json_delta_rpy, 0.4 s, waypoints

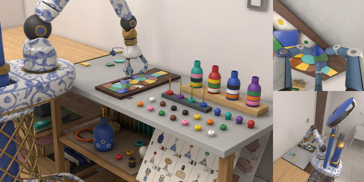R 482 -123 30, 10 -5 -99, 97 24 9, 42, tips 0 -29 132, 25 14 133, -25 14 133. Base. Camera -849 -1551 708, 64 68 -36, 73 -69 0

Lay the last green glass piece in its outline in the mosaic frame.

{"arm": {"position": {"x": 0.0, "y": 0.0, "z": 8.0}, "rotation": {"roll": 0.0, "pitch": 0.1, "yaw": 0.0}, "grip": 0.29, "thumb": {"thumb_x": 0.0, "thumb_y": -0.2, "thumb_z": 0.0}, "index": {"index_x": -0.3, "index_y": -0.4, "index_z": -0.1}, "middle": {"middle_x": 0.5, "middle_y": -0.4, "middle_z": 0.2}}, "base": {"forward": 0.3, "left": 0.5, "turn_left": 0.0}}
